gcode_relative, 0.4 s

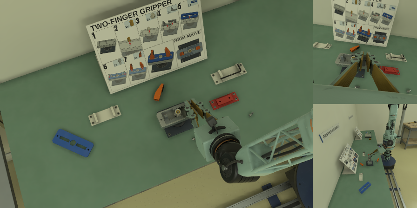R 813 300 117, 66 -49 -58, -60 -80 0, 11. Base. Camera 680 740 1244, 20 -31 -93, -85 -52 -1

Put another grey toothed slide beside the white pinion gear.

G91 G1 X-0.4 Y0.1 Z-7.1 A0.0 B0.0 C0.0 S0.0
